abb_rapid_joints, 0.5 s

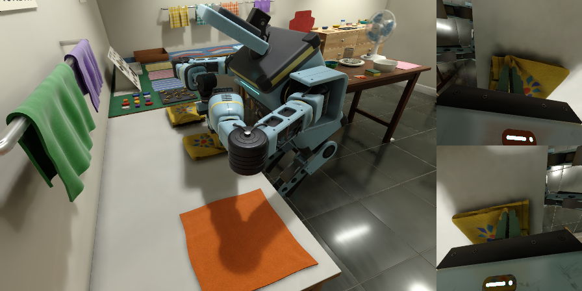R joints 122 32 -88 136 88 -85 13, 335 -73 832, 0 12 -99, -100 -1 0, 4. L joints 120 31 -86 136 88 -87 15, 331 69 831, 0 -12 -99, 100 0 0, 5. Torso joints 303. Base. Camera 586 809 1349, -25 -79 -56, -94 33 -5
T_ROB_R: MoveAbsJ [121.8,32.0,-87.8,135.9,88.0,-85.3,13.4], vmax, fine, tool0;
T_ROB_R: g_MoveTo 3.7;
T_ROB_L: MoveAbsJ [119.7,30.9,-85.9,135.8,87.5,-87.4,15.0], vmax, fine, tool0;
T_ROB_L: g_MoveTo 4.8;
Set_torso [302.8];
Set_base [0.0,0.0,0.0];

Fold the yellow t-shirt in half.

T_ROB_R: MoveAbsJ [121.1,32.3,-88.3,134.1,87.2,-85.0,11.8], vmax, fine, tool0;
T_ROB_R: g_MoveTo 3.0;
T_ROB_L: MoveAbsJ [119.0,31.2,-86.4,133.9,86.6,-87.1,12.9], vmax, fine, tool0;
T_ROB_L: g_MoveTo 3.5;
Set_base [-0.1,0.0,0.0];
